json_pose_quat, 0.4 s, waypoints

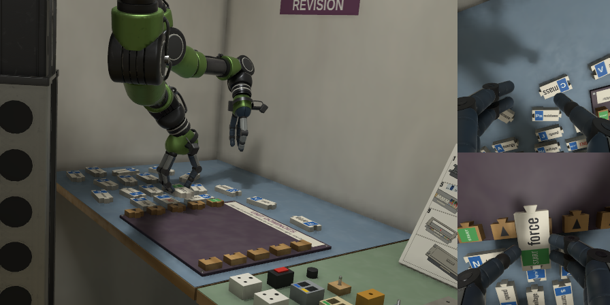R 244 203 63, -1 0 -100, -93 -37 1, 35, tips 0 -25 144, 12 27 146, -12 27 146. L 459 442 135, 0 0 -100, 0 -100 0, 52, tips 0 35 146, 12 -34 147, -12 -34 147. Base. Camera 37 -1212 449, 23 95 -20, 97 -22 7
{"right": {"position": [0.244, 0.203, 0.063], "rotation": [0.006, 0.829, -0.559, -0.005], "gripper": 0.035, "thumb": [0.000, -0.025, 0.144], "index": [0.012, 0.027, 0.146], "middle": [-0.012, 0.027, 0.146]}, "left": {"position": [0.459, 0.442, 0.135], "rotation": [0.000, 1.000, 0.000, -0.001], "gripper": 0.052, "thumb": [0.000, 0.035, 0.146], "index": [0.012, -0.034, 0.147], "middle": [-0.012, -0.034, 0.147]}, "base": [0.000, 0.000, 0.000]}

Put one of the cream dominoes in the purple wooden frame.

{"right": {"position": [0.359, 0.190, 0.048], "rotation": [0.001, 0.831, -0.556, -0.004], "gripper": 0.019, "thumb": [0.000, -0.013, 0.141], "index": [0.012, 0.015, 0.143], "middle": [-0.012, 0.015, 0.143]}, "left": {"position": [0.458, 0.442, 0.135], "thumb": [0.000, 0.035, 0.145]}}
